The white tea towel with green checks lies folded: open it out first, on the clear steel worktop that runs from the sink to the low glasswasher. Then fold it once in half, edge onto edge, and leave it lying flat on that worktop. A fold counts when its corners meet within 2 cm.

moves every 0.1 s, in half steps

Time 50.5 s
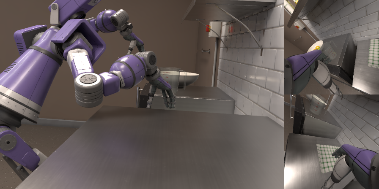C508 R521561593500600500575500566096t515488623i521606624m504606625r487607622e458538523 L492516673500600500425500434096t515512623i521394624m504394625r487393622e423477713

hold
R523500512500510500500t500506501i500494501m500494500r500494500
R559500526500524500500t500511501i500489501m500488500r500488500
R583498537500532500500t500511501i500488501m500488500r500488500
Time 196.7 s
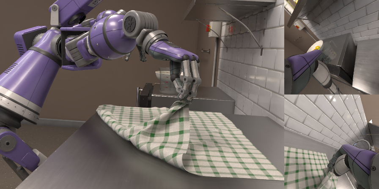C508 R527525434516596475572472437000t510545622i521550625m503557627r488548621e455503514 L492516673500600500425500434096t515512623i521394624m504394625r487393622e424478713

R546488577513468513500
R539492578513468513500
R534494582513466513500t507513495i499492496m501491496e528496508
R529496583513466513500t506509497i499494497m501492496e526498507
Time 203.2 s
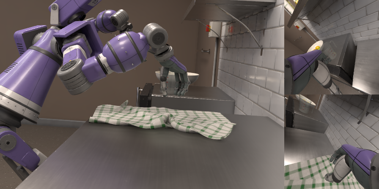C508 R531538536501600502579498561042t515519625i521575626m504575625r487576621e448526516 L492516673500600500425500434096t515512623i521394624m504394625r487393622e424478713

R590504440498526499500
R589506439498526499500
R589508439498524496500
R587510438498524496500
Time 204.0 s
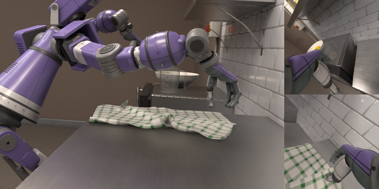C508 R566541512502600503595497532042t515519625i521575626m504575625r487576621e476512524 L492516673500600500425500434096t515512623i521394624m504394625r487393622e423478713

R553510460497516498500
R526504476497510498500
hold
hold
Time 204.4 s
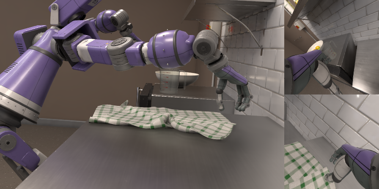C508 R573542506503600502597497524042t515519625i521575626m504575625r487576621e484506530 L492516673500600500425500434096t515512623i521394624m504394625r487393622e424478713

hold
R500508500496504502500t500503500i500499500r500497500
R498518499491512506500t500508499i500496500m500498500
R497528498489518510500t500503500i500498500r500499500
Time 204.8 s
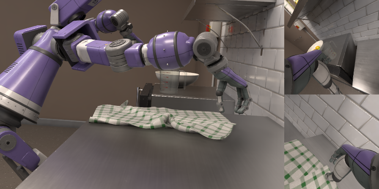C508 R572545506500600497598501518036t515523624i521573626m504574625r487573621e483507529 L492516673500600500425500434096t515512623i521394624m504394625r487393622e424478713

R498530499489520510500t500504499i500497499r500499500
R499532497488522512500t500498500i500499500m500498500
R499530497487522511500
R498524499490516508500
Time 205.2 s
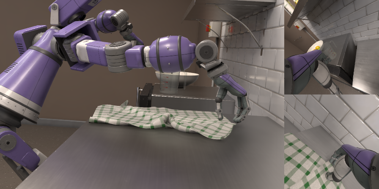C508 R572551505491599489599510502034t515523624i521572626m504572625r487573621e482509528 L492516673500600500425500434096t515512623i521394624m504394625r487393622e424478713

R498510499495508504500
hold
R500500500
R500502500
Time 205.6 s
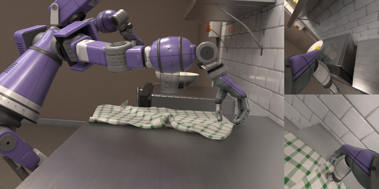C508 R571552505489599489599511500035t515522624i521572626m504572625r487573621e482509528 L492516673500600500425500434096t515512623i521394624m504394625r487393622e424478713

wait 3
R500502500
R500504500498500499500i500501500
hold
R500504500
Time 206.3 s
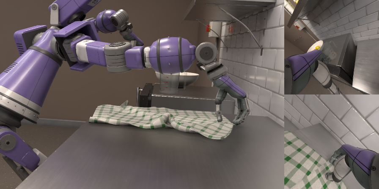C508 R571552505490599488600510500035t515522624i521571625m504572625r487573621e482509528 L492516673500600500425500434096t515512623i521394624m504394625r487393622e424478713

R507504500
R515504502
R520504505
R522504506i501504500
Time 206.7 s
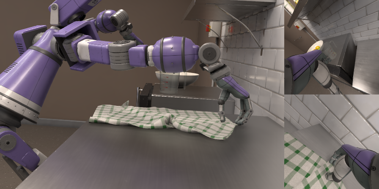C508 R575552506490599488600510500033t515522624i521569625m504572625r487573621e485507530 L492516673500600500425500434096t515512623i521394624m504394625r487393622e424478713

R523504505
R521504504i501506501
R514504504i500506501
Ri500507502
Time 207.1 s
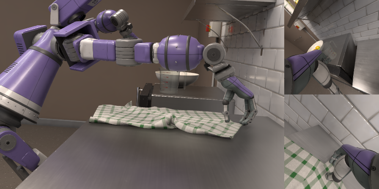C508 R578553507490599488600510500034t515522624i521569624m504572625r487573621e489504535 L492516673500600500425500434096t515512623i521394624m504394625r487393622e424478713

Ri500507502
R501504498i500508502
hold
R501504498499500502500i501509501
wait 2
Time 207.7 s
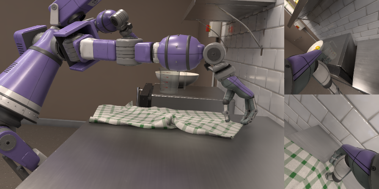C508 R578552506490599488599510500035t515522624i521572625m504572625r487573621e490504535 L492516673500600500425500434096t515512623i521394624m504394625r487393622e424478713

R500506500i500508501
hold
R503502499502498501500i500503501r500499500
R504494500504496498500
R510492503507494492500
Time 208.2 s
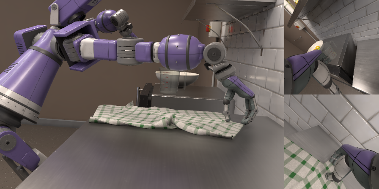C508 R579552507491599489600509502036t515522624i521574626m504572625r487572621e490504535 L492516673500600500425500434096t515512623i521394624m504394625r487393622e424478713

R516494508509492489500i500499499
R518498509506492490500i500497499
R513500506
R504500500501498498500
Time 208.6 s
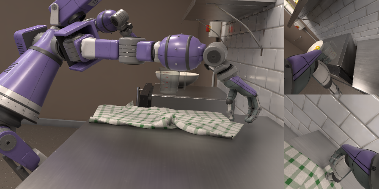C508 R582551508498600493600503507035t515522624i521572625m504572625r487572621e492503537 L492516673500600500425500434096t515512623i521394624m504394625r487393622e424478713

hold
hold
R500502500
R500510500
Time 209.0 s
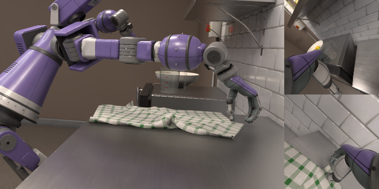C508 R582551508498600493600502508035t515522624i521572625m504572625r487572621e492503538 L492516673500600500425500434096t515512623i521394624m504394625r487393622e424478713

R500516500
R500512500
R500508500
hold
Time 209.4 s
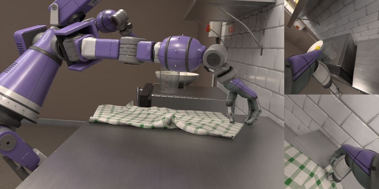C508 R582553508498600493600502507035t515522624i521571625m504572625r487572621e492503538 L492516673500600500425500434096t515512623i521394624m504394625r487393622e424478713

R498506499
hold
Ri500500501
hold
hold
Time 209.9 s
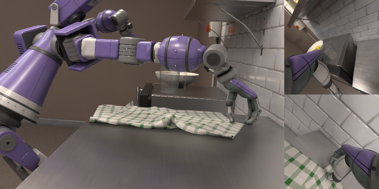C508 R582553508499600493600502507035t515522624i521571626m504572625r487572621e492503537 L492516673500600500425500434096t515512623i521394624m504394625r487393622e424478713

Rt500504500i500496500m500496500r500496500
Ri500495500m500495500
R498506499502500501500t500509500i500494500m500491500r500492500
Rt500510500i500493499m500495500r500495500
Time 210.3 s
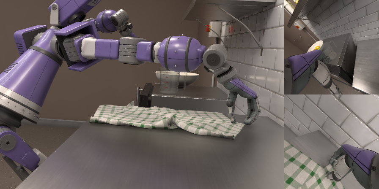C508 R582553508499600494600502508025t514527624i521568626m504565625r487566621e492503537 L492516673500600500425500434096t515512623i521394624m504394625r487393622e424478713

R498506499499500502500t500504500i500493499m500495500r500495500
Rt501504500i500494500m500496500r500496500
R501504498t501503499i500499500m500499500r500495500
Rt502517495i500492497m500496498r500495500
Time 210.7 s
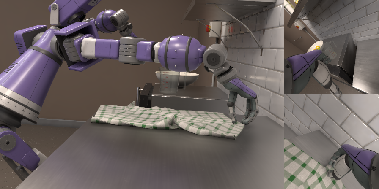C508 R582553508498600494600502507016t515531624i521562625m504561625r487560621e492503538 L492516673500600500425500434096t515512623i521394624m504394625r487393622e424478713

R501506498t503528489i500485494m500492496r500496500
Rt503527489
Rt502515493i500492497
R500502500t502512495i499493498m501496499r500499500
R500504500t501510496i499493498r500498500
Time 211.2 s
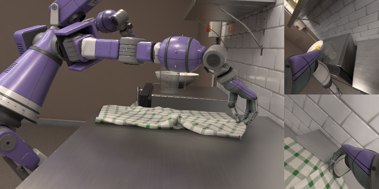C508 R582553508498600494600502508000t516543621i521556623m504558623r487557621e492503538 L492516673500600500425500434096t515512623i521394624m504394625r487393622e424478713

Rt501507498i499495499m500497500
Rt500504499i500497499m500498500r500498500
R501506498t500501500i500499500m500499500
Rt501507498i500495499m500497499r500499500
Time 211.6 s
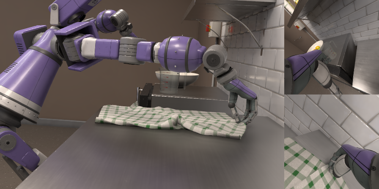C508 R582553508498600494600502508000t516542621i521556624m504557624r487555621e492503538 L492516673500600500425500434096t515512623i521394624m504394625r487393622e424478713

Rt502517492i499489496m500494497r500499500
Rt503524488i499486494m500492496
Ri499485494
Rm501492497
Rt503524488r500499500
R499506497m501491497
Rt503525487i500484493r500498500
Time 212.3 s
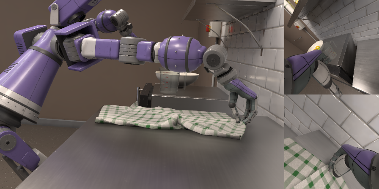C508 R582553508499600494600502508000t516543622i520555624m504556625r487553621e492503538 L492516673500600500425500434096t515512623i521394624m504394625r487393622e424478713

hold
Rm500490496
Rt502525487
Rr500499500
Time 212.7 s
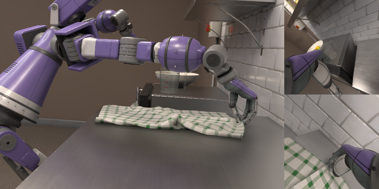C508 R582553508499600494600502507000t517544621i524554624m504553624r487552621e492503538 L492516673500600500425500434096t515512623i521394624m504394625r487393622e424478713

R497502501
R496494502i496484493
R496482502501500498500
R498470508501498491500i496483493
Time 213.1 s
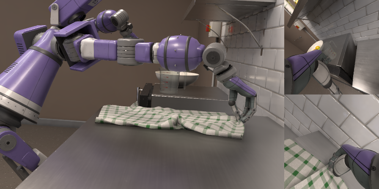C508 R581551509500600494600501508000t516545621i522555625m504552624r487551621e490504536 L492516673500600500425500434096t515512623i521394624m504394625r487393622e424478713

R497464510499496486500t503524488m501494497
R498460511499494483500
R498464511499494483500i500481492m501494497r500499500
R499480506t505525487
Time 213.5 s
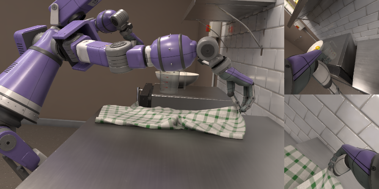C508 R581543511512599493599489511000t515545622i521556625m504552624r487550621e483509529 L492516673500600500425500434096t515512623i521394624m504394625r487393622e424478713

R499494502m500493496r500498500
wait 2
Rm501493497
hold
R500498500
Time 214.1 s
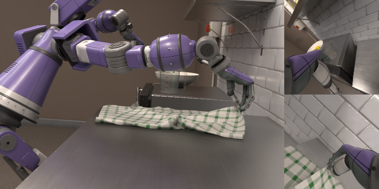C508 R581543511512599493599489512000t516546622i523555625m504551624r487549621e482509528 L492516673500600500425500434096t515512623i521394624m504394625r487393622e424478713

R503474495496498495500m501493497
R508438486493496489500
R510418487490496485500i496481491
R510412495490494485500t503525486
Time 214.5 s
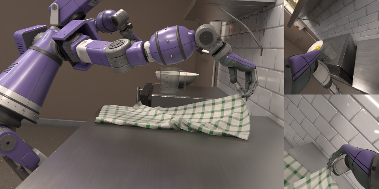C508 R583532509519598489597483514000t516547621i524555625m504550624r487549621e483508529 L492516673500600500425500434096t515512623i521394624m504394625r487393622e424478713

R510414511490492485500t503524487
R510422530490492485500i493484493
R508444552493490489500t504518490
R505474573496488495500t504514492i494489495m501493497
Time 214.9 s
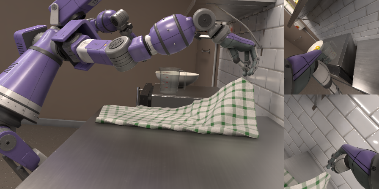C508 R586515517530594485594474523000t516561615i524544621m504548623r487549621e484506530 L492516673500600500425500434096t515512623i521394624m504394625r487393622e424478713

R502510581501484503500t503509495i496494497r500499500
R498536576504482509500
R497536555504488509500i496492496m501495497r500499500
Rm501494497r500503500
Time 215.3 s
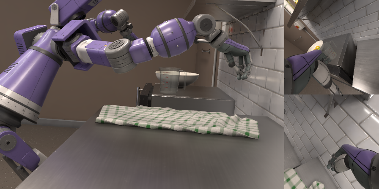C508 R585520531527596489592478532000t515561616i523546622m505548623r487548621e483508529 L492516673500600500425500434096t515512623i521394624m504394625r487393622e424478713

Ri497490495
hold
R492504490502502501500t502504498i499494496m499499499r500504501
R473510472502510504500t500479510i502517504m499519504r499515504
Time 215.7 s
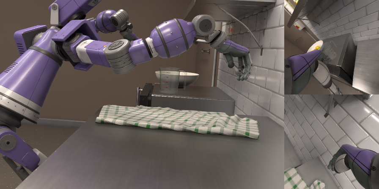C508 R584521529526596489593478531000t514561616i521546622m503549623r487553622e483508529 L492516673500600500425500434096t515512623i521394624m504394625r487393622e424478713

R457516455503514507500t499447511i503545505m499543504r499537503
R453518450505516508500t495433507i503549503m497551502r499547499
R455518451506516506500t500438503i502540500m500538499r501535496
R454520449506516506500t502470496i499521496m501518497
